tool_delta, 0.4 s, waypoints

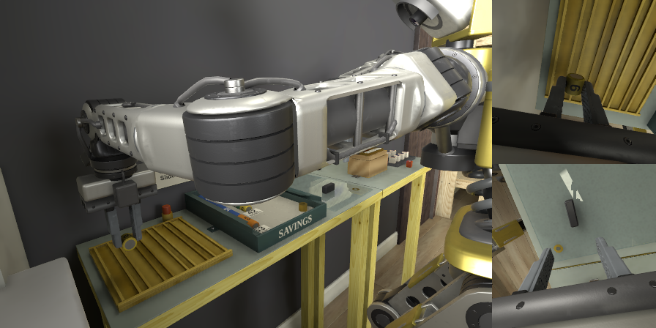R 273 211 841, 0 100 0, -65 0 76, 61. L -226 236 439, -6 100 7, 76 0 65, 24. Base. Camera 1125, -1 25 97, 100 5 0

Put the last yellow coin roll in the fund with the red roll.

R500500500 L550635495500499501476 B500500500
